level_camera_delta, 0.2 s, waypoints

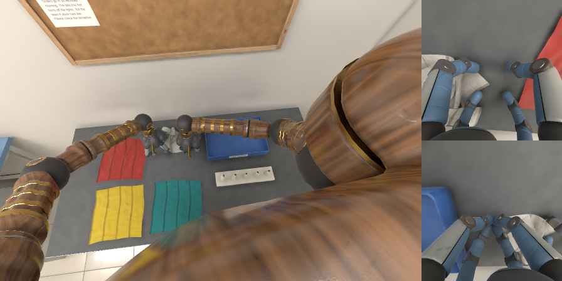R -115 989 425, 0 100 1, -77 -1 64, 3, tips 0 -10 179, 10 2 180, -2 13 179, -12 1 179. L -317 1024 450, 0 100 0, -50 0 -86, 75, tips 0 50 179, 48 0 178, 0 -45 177, -48 0 178. Base. Head -28 64. Camera 1861, 0 90 43, 100 0 0

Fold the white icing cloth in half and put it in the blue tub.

R500500500500500500497t500504498i493499496m501496498r505502498 L504503500500500500473t500485494i478500492m500520493r522500492 B500500500
